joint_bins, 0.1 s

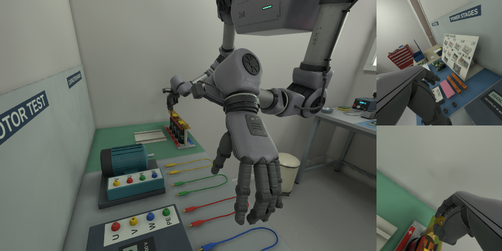R joints -32 32 97 -9 -72 110, 221 -557 136, 2 0 -100, -1 -100 0, 17, tips 16 39 121, 22 68 125, 5 74 126, -12 43 56, -28 40 51. L joints -12 -7 117 -42 -88 81, 358 348 275, 20 -1 -98, -9 -100 -1, 96, tips 15 12 123, 26 -105 124, 5 -106 125, -16 -106 122, -40 -102 103. Torso joints 752. Base. Camera 516 551 499, -33 -86 -39, -94 35 2

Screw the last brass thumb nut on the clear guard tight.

133 127 126 132 117 136 0 128 128 128 128 128 128 128 128 128 128 128 128 128 128 128 128 128 128 128 128 128 255 128 128 128 128 128 128 128 128 128 128 128 128 128 128 128 128 128 128 128
